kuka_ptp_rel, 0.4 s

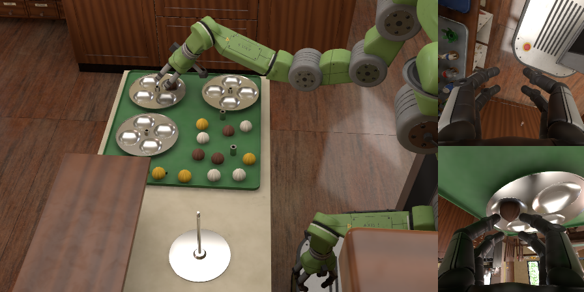R joints 8 15 44 51 147 90 74, 717 -316 867, 54 -19 -82, 33 94 0, 31, tips 18 -25 146, 18 22 145, -18 20 146, -18 -20 146. L joints -4 -50 33 89 25 -85 49, 213 187 560, 0 0 -100, -94 -34 0, 39, tips 18 27 147, 18 -27 147, -18 -27 147, -18 27 147. Torso joints 634. Base. Camera 397 997 1889, 8 -70 -71, -99 -12 1

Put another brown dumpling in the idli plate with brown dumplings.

R: PTP_REL {A1 -1.37, A2 -3.44, A3 6.10, A4 3.51, A5 -4.13, A6 8.25, A7 -2.96}
R: GRIP(40.4)
R: SET_thumb({thumb_x 0.0, thumb_y -1.5, thumb_z -0.2})
R: SET_index({index_x 0.0, index_y 5.5, index_z 0.7})
R: SET_middle({middle_x 0.0, middle_y 6.6, middle_z 0.3})
R: SET_ring({ring_x 0.0, ring_y -6.6, ring_z 0.3})
L: GRIP(39.2)
